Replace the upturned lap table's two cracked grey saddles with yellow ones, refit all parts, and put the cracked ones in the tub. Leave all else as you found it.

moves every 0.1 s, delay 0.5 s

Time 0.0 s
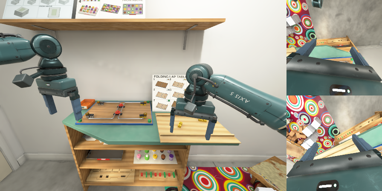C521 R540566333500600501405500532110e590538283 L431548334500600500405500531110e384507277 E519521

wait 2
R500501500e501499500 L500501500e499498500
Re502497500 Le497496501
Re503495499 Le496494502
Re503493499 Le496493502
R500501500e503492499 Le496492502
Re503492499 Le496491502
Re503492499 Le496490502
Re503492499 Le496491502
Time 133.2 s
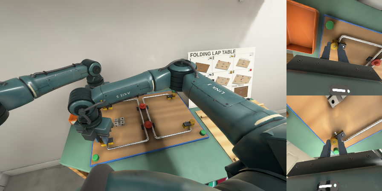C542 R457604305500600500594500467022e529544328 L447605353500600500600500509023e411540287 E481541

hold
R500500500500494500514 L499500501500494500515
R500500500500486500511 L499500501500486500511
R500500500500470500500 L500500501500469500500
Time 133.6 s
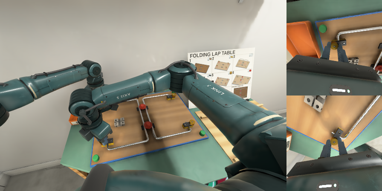C542 R457605305500600500584500446022e529544328 L446605353500600500599500487023e411541288 E481541

R500500500500454500500 L501500500500453500500
R500500500500447500500 L501500500500447500500e499497499
R500500500499445500500 L500500500499446500500
R500500500499446500500 L500500500499446500500
R500500500499445501500 L500501500499445500500e501498501
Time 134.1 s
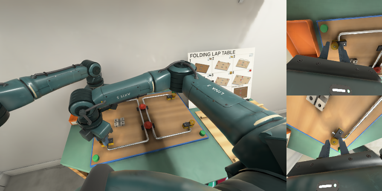C542 R457605305500600500592500461033e529544328 L446605353500600500600500503034e411541287 E481541

R500500499500445501500 L500500500500445500500
R500500500500446500500 L501499500500446500500
R500499500500446500500 L500499500499446500500
R500500500499445500500 L499501500499445500500e502497502
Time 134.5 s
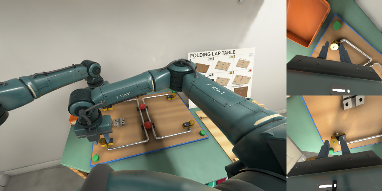C542 R457605305500600500592500538033e528543328 L446605354500600500568500573034e411541288 E481541

R500500501499446501500 L500500500499446500500
R500500500499446501500 L501499500500446500500
R500500500500446500500 L500501499500446500500
R500500500500445500500 L500501500499445500500e500497499
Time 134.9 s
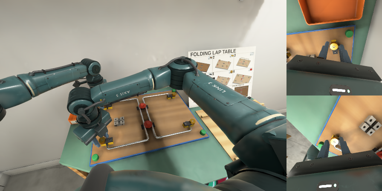C542 R457604305500600500534500594033e528541328 L446604354500600500491500600034e411539288 E481541

R500500500500445500500 L500500500499445500500
R500500500499446501500 L500499500500446500500
R500500500499446501500 L500500499500445500500e499498500
R500500500499446500500 L500500500499446500500
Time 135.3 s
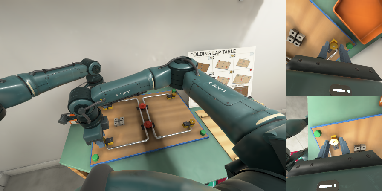C542 R457604305500600500454500589033e528541328 L446604354500600500421500561034e411538287 E481541

R500501500500445500500 L500500500499445500500e501497501
R500501500500446500500 L500501500500446500500
R500500500500446500500 L500500500500446500500
R500500500499445500500 L500500500500445499500
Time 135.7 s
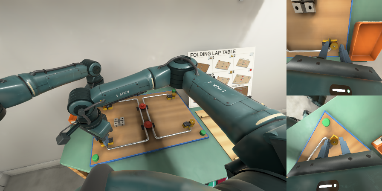C542 R457604305500600500403500526033e529540328 L446605353500600501401500483034e411538288 E481541

R500500500499446500500e500501500 L500500500500446500500e501495500
R500500500500448501500 L500500500499449500500
R500499500500457501500 L500499500499457500500
R500499500500472500486 L500499500500471500485
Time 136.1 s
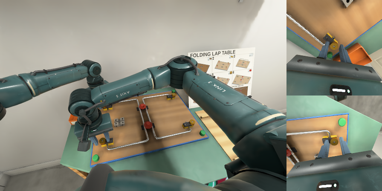C542 R457605305500600500416500446033e528540328 L446605353500600500446500416034e412538288 E481541

hold
R500500500500503500500 L500500500500503500500
R500500500500518500500 L499500500500518500500e501498501
R500500500500530500500 L499500500500530500500
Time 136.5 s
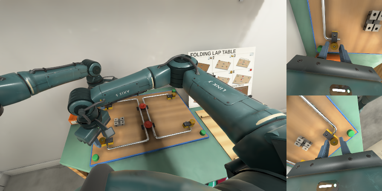C542 R457604305500600500480500402033e528539328 L446604353500600500522500403034e412536288 E481541

R500500500500542499500 L500500500501542500500
R500500500500551499500 L500500500501551500500
R500500500500554500500 L500500500500554500500e500502499
R500500500501554500500 L500500500500554500500
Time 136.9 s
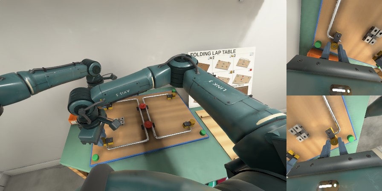C542 R457604305500600500491500400024e528539328 L446604353500600500533500406024e412535288 E481541

R500500500501554500500 L500500500501555500500e500499500
R500500500501555499500 L499500500501556500500
R500500500500555499500 L499500500501555500500
R500500500500555500500 L499500500500554500500
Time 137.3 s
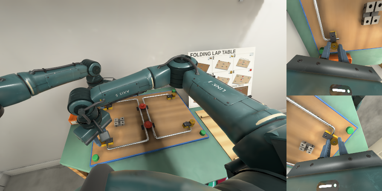C542 R457604305500600500431500428024e528540328 L446605353500600500468500405024e412537288 E481541

R500500500500555500500e500498500 L499500500500554500500e499501500
R500500500501555499500 L499500500500555500500
R500500500501555499500 L499500500500555500500
R500500500500554500500 L499500500501554500500e499499500
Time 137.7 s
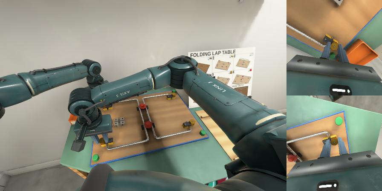C542 R457605305500600500400500502024e528541328 L446605353500600500408500461024e411538288 E481541

R500500500500555500500 L499500500501555500500
R500500500501554499500 L499500500500554500500
R500500500501554499500 L499500500500554500500
R500500500501555500500 L499500500501555500500e500499501
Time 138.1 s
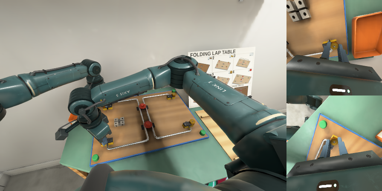C542 R457604305500600500434500575024e528540328 L446605353500600500409500541024e411539288 E481541

R500500500501554500500 L499500500501554500500
R500500500500555499500 L499500500501555501500
R500500500500554499500 L499500500501554500500e499500499
R500500500501554499500 L499500501501553500500
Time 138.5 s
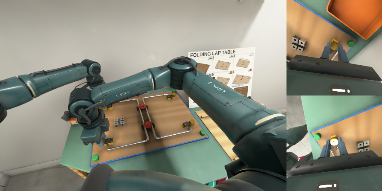C542 R457605305500600500511500599024e528542328 L447605353501600500469500595024e411540288 E481541

R500500500501546499500 L499500501501546500500
R500500500500536500500 L499500501501536500500
R500500500500520500500 L499500500501520500500
R500500500500507500500
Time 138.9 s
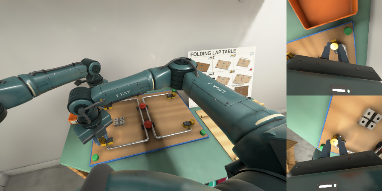C542 R457604305500600499581500559024e529542328 L447604353500600499549500587024e411539288 E481541

L500500499500502500500
hold
hold
R500500500500515500500 L500500499500515500500e500497500
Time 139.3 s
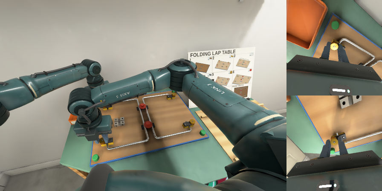C542 R457605305500600500600500501024e529543328 L446605354500600500590500543024e411540287 E481541

R500500500500527500500 L500500499500527500500
R500500500501520500500 L499500500500520500500
L499501500
R500500500500502499500 L499501500500501501500
